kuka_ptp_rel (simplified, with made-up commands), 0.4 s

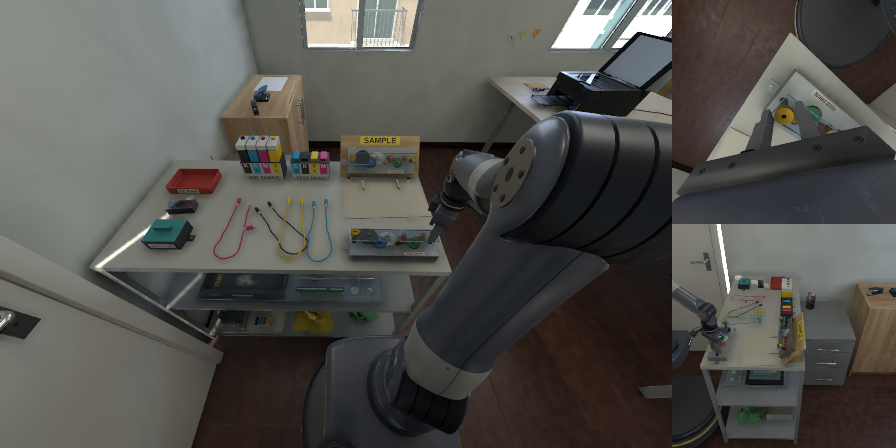R joints 21 20 97 0 63 -75, 417 -137 80, 0 0 -100, -81 59 0, 33. Torso joints 422. Base. Head 0 50. Camera 18 153 594, 64 0 -77, 0 -100 0

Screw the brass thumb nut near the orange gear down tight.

PTP_REL {A1 -0.13, A2 -0.11, A3 0.17, A4 -0.21, A5 -0.16, A6 -47.63}
